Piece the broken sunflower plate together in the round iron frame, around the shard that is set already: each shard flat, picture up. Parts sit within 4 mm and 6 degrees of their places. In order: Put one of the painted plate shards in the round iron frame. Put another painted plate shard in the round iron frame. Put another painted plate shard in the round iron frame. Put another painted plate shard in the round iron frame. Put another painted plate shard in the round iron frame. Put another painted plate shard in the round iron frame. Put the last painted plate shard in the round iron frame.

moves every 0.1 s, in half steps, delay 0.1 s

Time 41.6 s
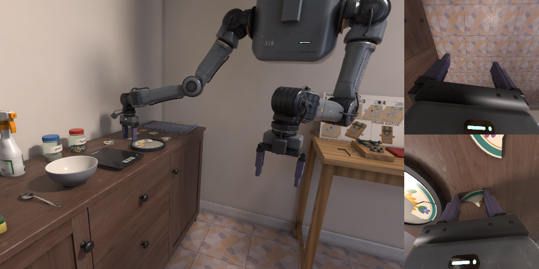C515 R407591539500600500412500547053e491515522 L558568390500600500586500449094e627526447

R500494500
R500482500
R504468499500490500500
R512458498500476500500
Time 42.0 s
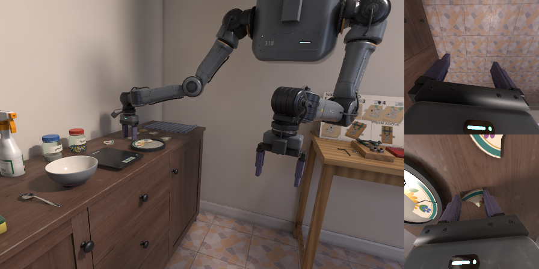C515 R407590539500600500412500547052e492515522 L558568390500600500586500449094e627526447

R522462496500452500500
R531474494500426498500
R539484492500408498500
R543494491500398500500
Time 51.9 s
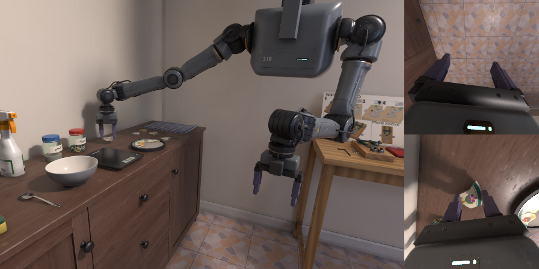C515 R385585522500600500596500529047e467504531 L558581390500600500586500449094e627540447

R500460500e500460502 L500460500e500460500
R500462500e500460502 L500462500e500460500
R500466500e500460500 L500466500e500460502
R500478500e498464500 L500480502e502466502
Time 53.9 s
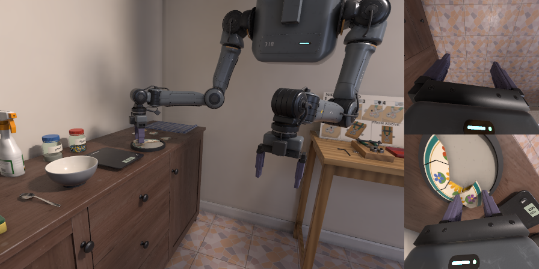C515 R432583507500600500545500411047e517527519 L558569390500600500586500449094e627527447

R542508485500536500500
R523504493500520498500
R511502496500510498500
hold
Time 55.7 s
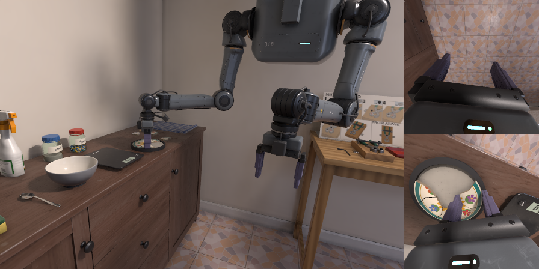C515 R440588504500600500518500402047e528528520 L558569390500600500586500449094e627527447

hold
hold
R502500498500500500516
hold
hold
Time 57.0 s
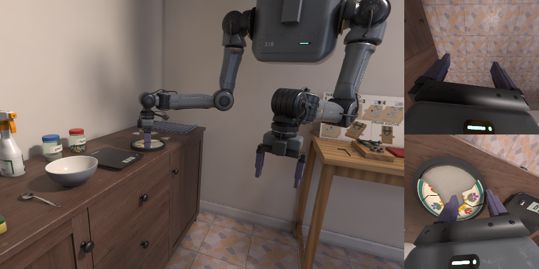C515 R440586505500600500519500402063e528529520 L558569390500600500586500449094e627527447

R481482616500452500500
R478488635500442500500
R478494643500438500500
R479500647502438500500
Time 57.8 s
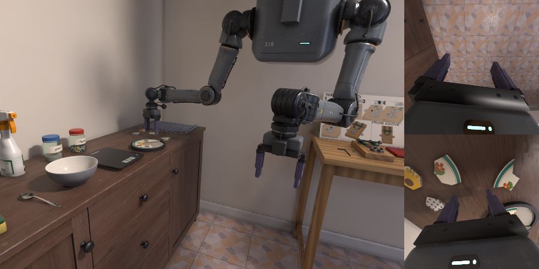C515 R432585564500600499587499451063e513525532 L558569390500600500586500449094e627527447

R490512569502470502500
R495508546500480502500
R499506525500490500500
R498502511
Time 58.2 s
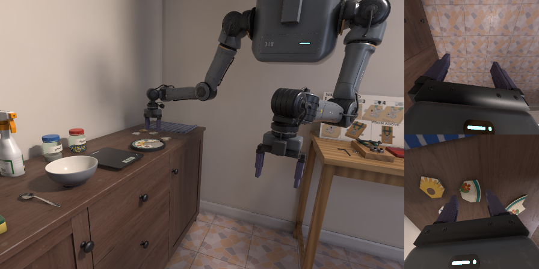C515 R431587578500600500596500470063e508520545 L558569390500600500586500449094e627527447

hold
R500500500500500500500
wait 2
R500508500
R502514500
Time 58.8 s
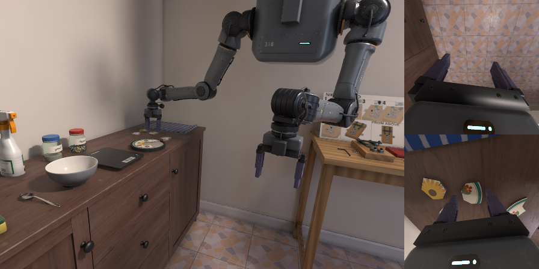C515 R431587578500600500596500471063e507520547 L558569390500600500586500449094e627527447

R502516500500502500500
R500516498
R500512500
R500508500
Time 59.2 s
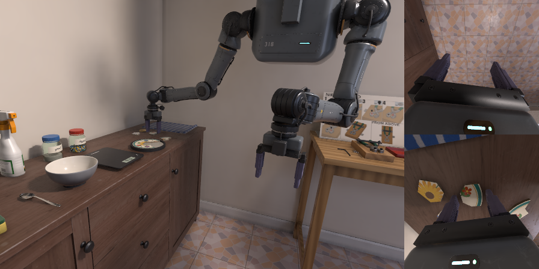C515 R431590578500600500595500470063e508520548 L558569390500600500586500449094e627527447

hold
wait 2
R500500500500500500474
hold
hold
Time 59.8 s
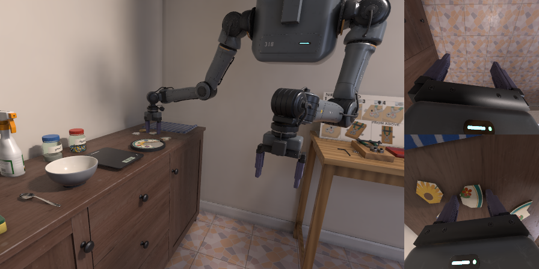C515 R431591578500600500595500470063e508519549 L558569390500600500586500449094e627527447

hold
hold
hold
R500492500
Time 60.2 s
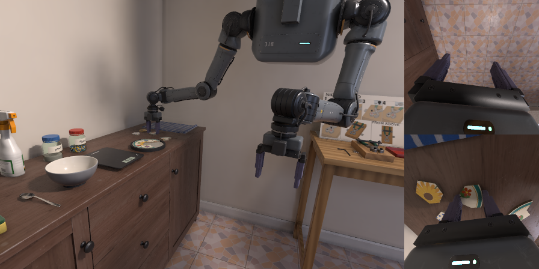C515 R431591578500600500595500470048e508519549 L558569390500600500586500449094e627527447

R500480500
R502466489
R507454474500502500500
R516456448500504500500
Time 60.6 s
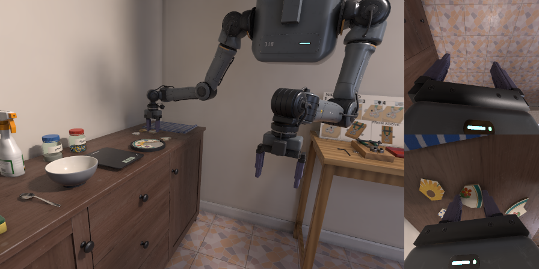C515 R431587577500600500595500470048e508520546 L558569390500600500586500449094e627527447

R524468420500504498500
R530484398500506498500
R534494385500506500500
R535502383500506500500
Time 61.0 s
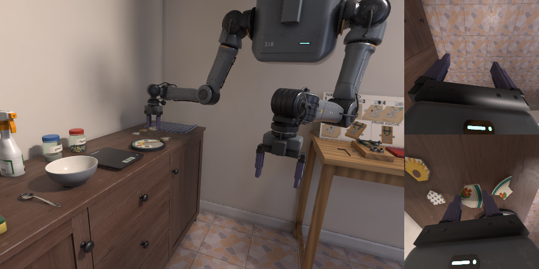C515 R435580564500600500595500467048e512525528 L558569390500600500586500449094e627527447

R535508383500506498500
R534512385500506498500
R533516389498506500500
R531516400498506500500
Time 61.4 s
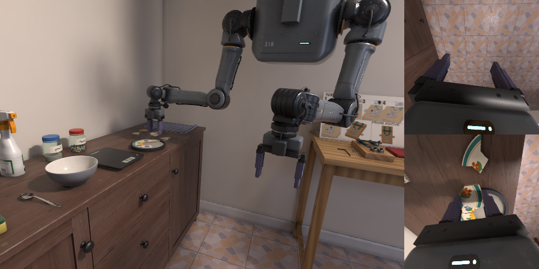C515 R442580538500600501593500463048e525528517 L558569390500600500586500449094e627527447

R526514415
R519512435500502500500
R513510454500504500500
R509506474
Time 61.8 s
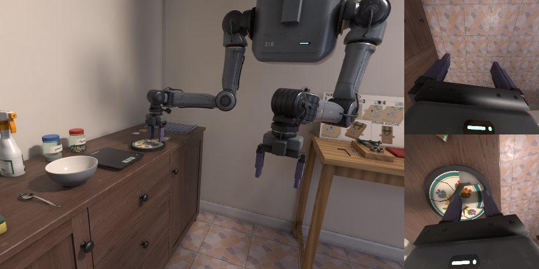C515 R448584515500600501591500459048e533529516 L558569390500600500586500449094e627527447

R503502487
R501500494
hold
hold
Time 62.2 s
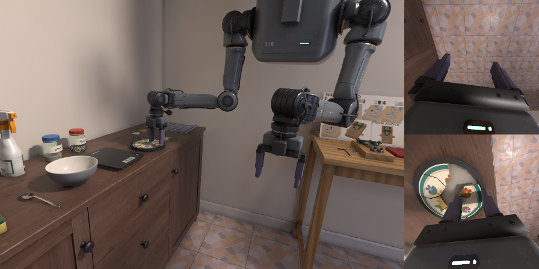C515 R449585511500600500591500458048e534529517 L558569390500600500586500449094e627527447

hold
R500504500
R500508498500498500500
R500508500
R500508500
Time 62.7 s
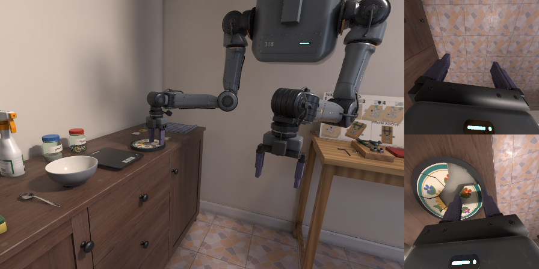C515 R449586511500600500591500459048e534529517 L558569390500600500586500449094e627527447

R500510498
R499508496500502500500
R501504496498504500500
R501502496498506500500
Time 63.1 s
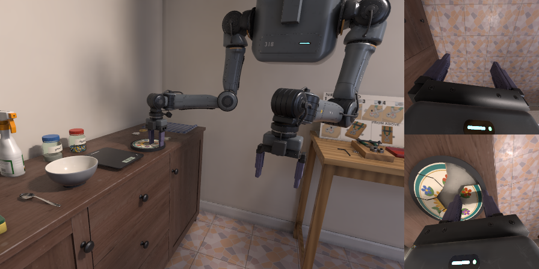C515 R449588511500600500591500458048e534529519 L558569390500600500586500449094e627527447

hold
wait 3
R502500500500500500516
hold
hold
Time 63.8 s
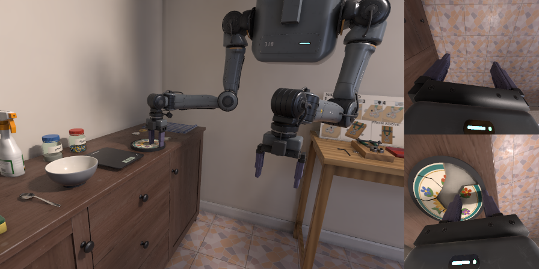C515 R449588510500600500590500456048e534529519 L558569390500600500586500449094e627527447

hold
hold
hold
R499496504500502500500
R500492512500504500500
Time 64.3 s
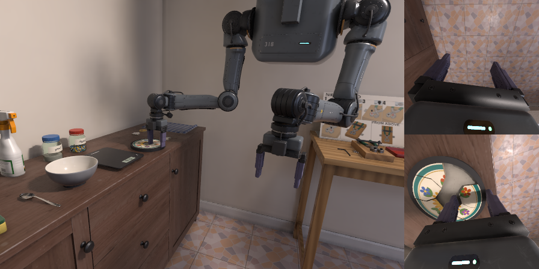C515 R450588510500600500590500456064e534529519 L558569390500600500586500449094e627527447

R502486542500518500500
R506482589500536500500
R511486622500550500500
R512496638500556500500
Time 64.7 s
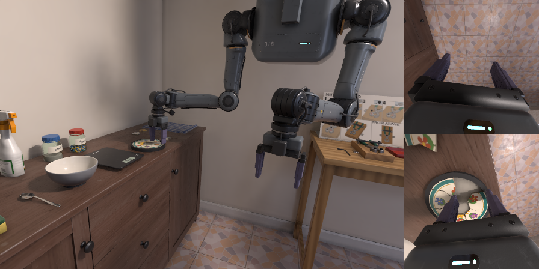C515 R450585521500600500582500443064e536529517 L558569390500600500586500449094e627527447

R509506627502552500500
R508514600502542500500
R506514568500528500500
R503508536500516500500
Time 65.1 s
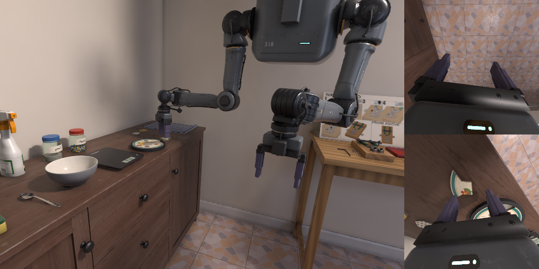C515 R453586547500600500555500416064e535529519 L558569390500600500586500449094e627527447

R500504512
hold
hold
hold
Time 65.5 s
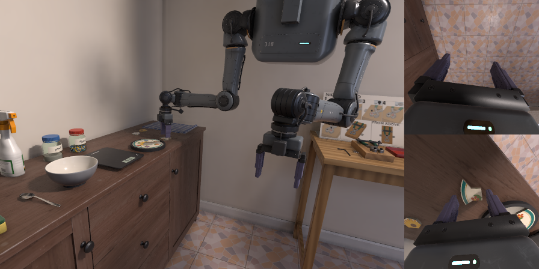C515 R454587552500600499548499412064e535529520 L558569390500600500586500449094e627527447

R498506500
R500512502
R500516502
R500516500
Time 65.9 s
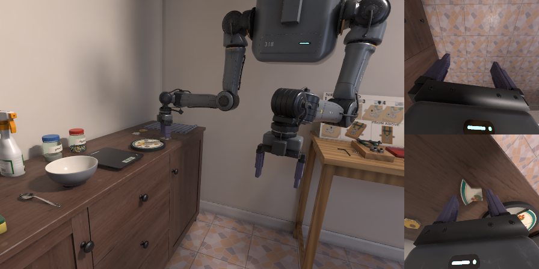C515 R454588552500600500549500413064e535529521 L558569390500600500586500449094e627527447

R500512500
R500508500
R500504500
hold
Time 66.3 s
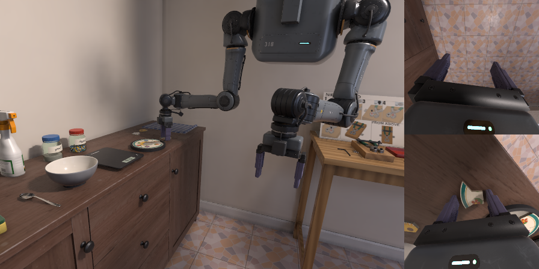C515 R454591552500600500549500413064e535529523 L558569390500600500586500449094e627527447

hold
R500500500500500500474
hold
hold
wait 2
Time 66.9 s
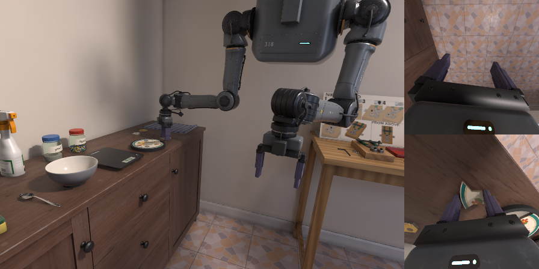C515 R454591552500600500549500413050e535529523 L558569390500600500586500449094e627527447

hold
R500494500
R500482500
R499470494500508500500
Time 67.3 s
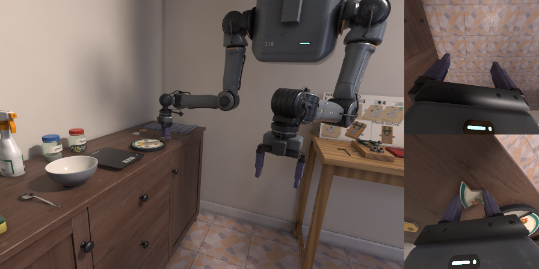C515 R454590553500600500549500413049e535529523 L558569390500600500586500449094e627527447

R499460484500522500500
R496460470500542500500
R493472455500566500500
R492486442500584498500
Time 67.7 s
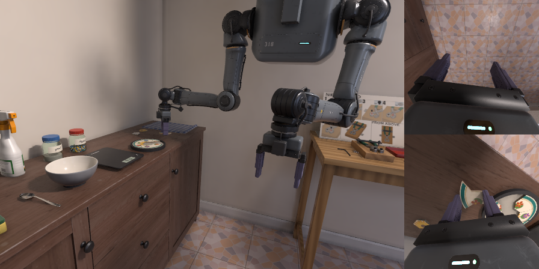C515 R453582548500600500525500403049e535529517 L558569390500600500586500449094e627527447

R491496436500592500500
R491502435500592500500
R491508436498592500500
R492512442498584500500
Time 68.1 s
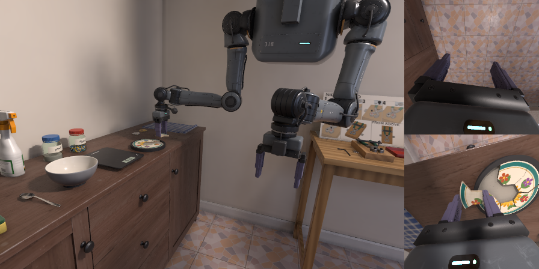C515 R451581535500600500465500406049e540529520 L558569390500600500586500449094e627527447

R494512452500570500500
R495510464500554500500
R495508475500538502500
R497506484500524500500
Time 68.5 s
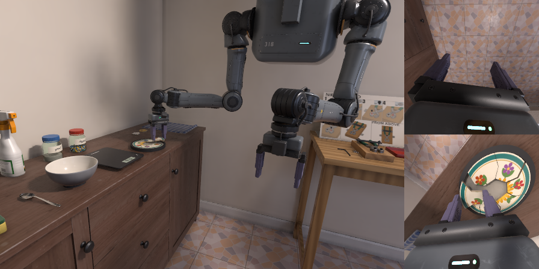C515 R449584524500600500419500442049e540529523 L558569390500600500586500449094e627527447

R498502492500512500500
R499500496
hold
hold
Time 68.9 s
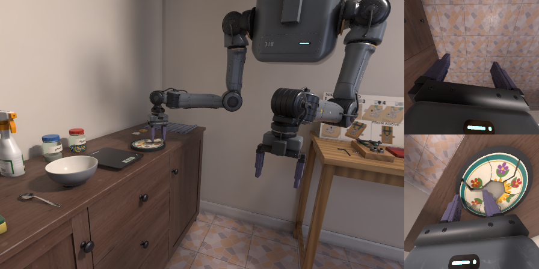C515 R449585522500600500414500449049e540529523 L558569390500600500586500449094e627527447

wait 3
R500502500
R500504500
R500506500
R500506500
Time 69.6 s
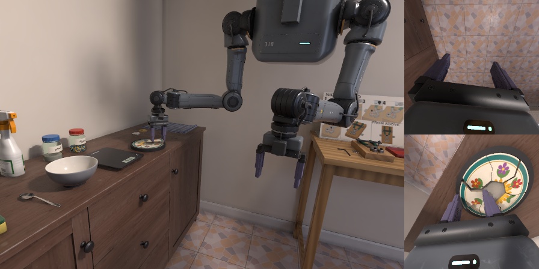C515 R449585522500600500414500448049e540529523 L558569390500600500586500449094e627527447

R500508500
R500508500
R500506500500502500500
R502504500
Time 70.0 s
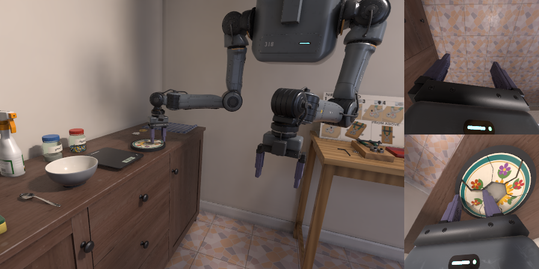C515 R449587522500600500414500448049e540529523 L558569390500600500586500449094e627527447

R502502500500502500500
R502502502
hold
hold
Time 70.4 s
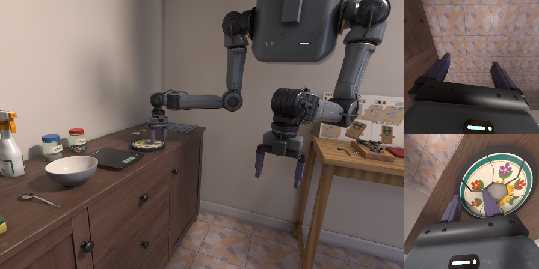C515 R449588522500600500414500450049e540529523 L558569390500600500586500449094e627527447

hold
R500500500500500500518
hold
hold
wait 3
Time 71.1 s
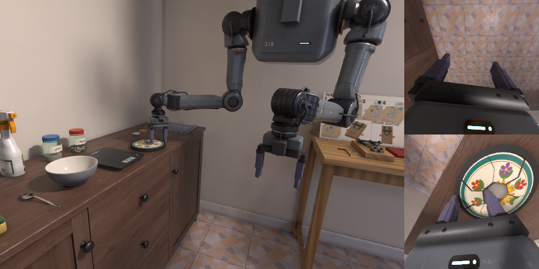C515 R449588522500600500414500450066e540529523 L558569390500600500586500449094e627527447

R498496502
R497490507
R486484523500496500500
R471480549500492500500
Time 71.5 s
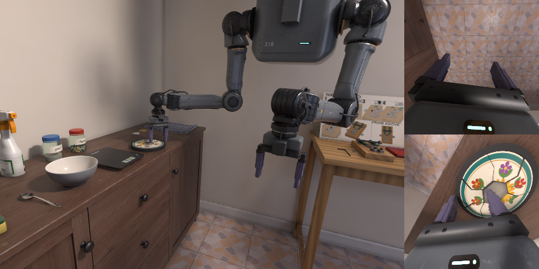C515 R449587523500600500414500450067e540529523 L558569390500600500586500449094e627527447

R456480574500490500500
R444484595500486500500
R440490606500484500500
R436494609500482500500
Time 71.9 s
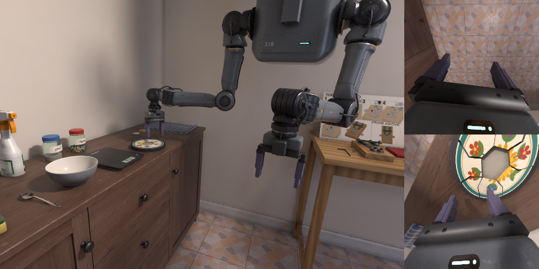C515 R441583539500600500418500443067e530529524 L558569390500600500586500449094e627527447

R436500609502482500500
R438504608502484500500
R440508606500484500500
R441512602500484502500
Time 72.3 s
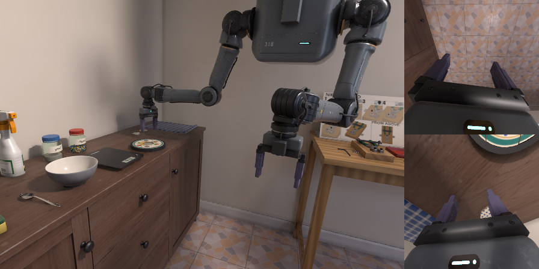C515 R427583563501600500426500432067e512524532 L558569390500600500586500449094e627527447

R445512593502486502500
R455512581502488502500e438448566
R466510562500490502500
R476508544500494500500
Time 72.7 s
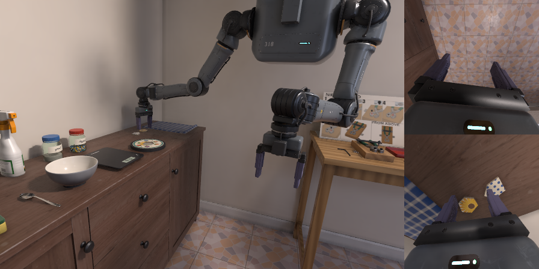C515 R415586584500600499435500424067e495514546 L558569390500600500586500449094e627526447

R487506525502496500500
R494502511
R499502504
hold
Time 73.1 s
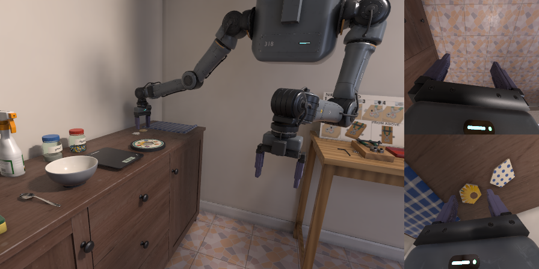C515 R412587590500600500438500422067e490507552 L558569390500600500586500449094e627526447

hold
hold
hold
R500508502
R500514502500502500500
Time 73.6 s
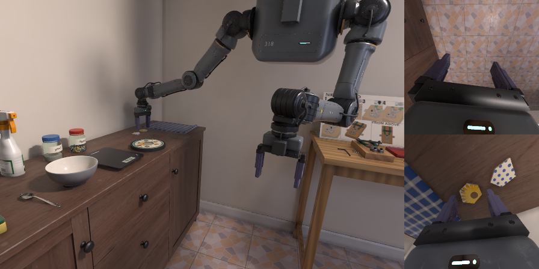C515 R412587591500600500437500422067e490507552 L558569390500600500586500449094e627526447

R500516500
R500516500500502500500
R500512500
R500508500
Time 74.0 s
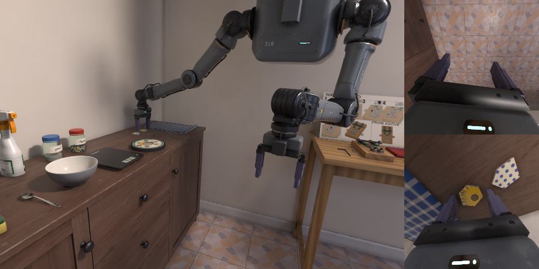C515 R412590591500600500436500423067e488506553 L558569390500600500586500449094e627526447

hold
hold
hold
R500500500500500500473
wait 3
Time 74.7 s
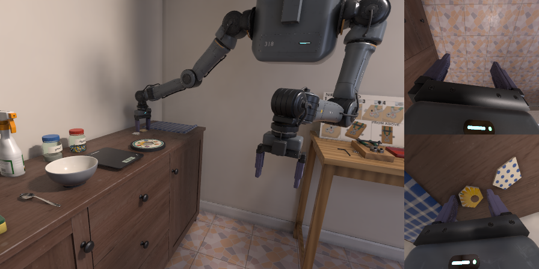C515 R412591591500600500436500423067e488505553 L558569390500600500586500449094e627526447

hold
hold
hold
hold
R500494500
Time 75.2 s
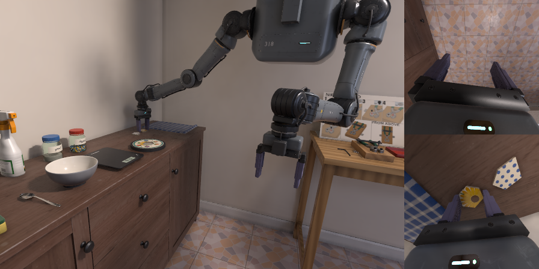C515 R412591591500600500436500423050e488505553 L558569390500600500586500449094e627526447

R500480500
R504466489500502500500
R511454471500504500500
R521456441500508500500
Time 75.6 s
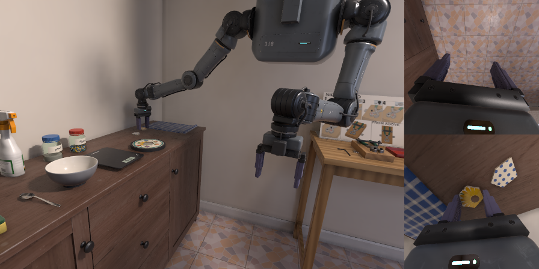C515 R412587590500600500436500423050e490508552 L558569390500600500586500449094e627526447

R532468408498512500500
R544484385498516498500
R547496372500518498500
R547502368500518500500
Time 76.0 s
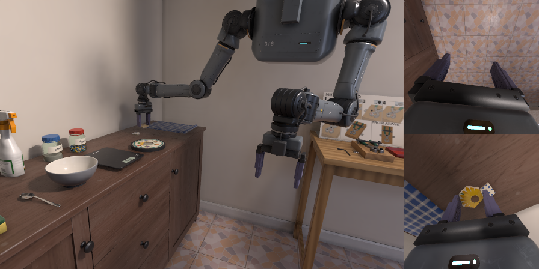C515 R419579572500600500429500429050e502520538 L558569390500600500586500449094e627526447

R549508368500518500500
R549512370498518498500
R546516374498516498500
R540516386500516500500
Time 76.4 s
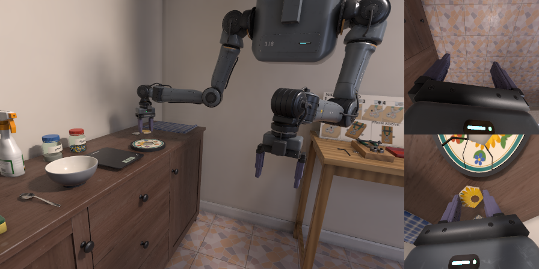C515 R429581542500600500420500440050e518526526 L558569390500600500586500449094e627526447

R534516405500514500500
R526512427498510500500
R518508449498506500500
R512506469500504500500
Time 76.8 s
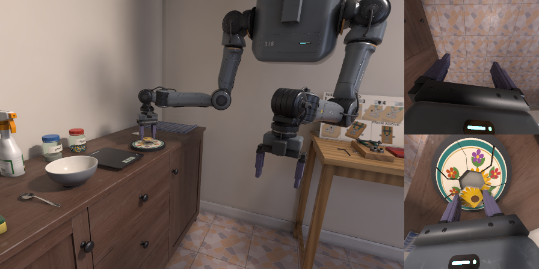C515 R436584521500600500414500449050e527528523 L558569390500600500586500449094e627526447

R505504485
hold
R500500500
hold
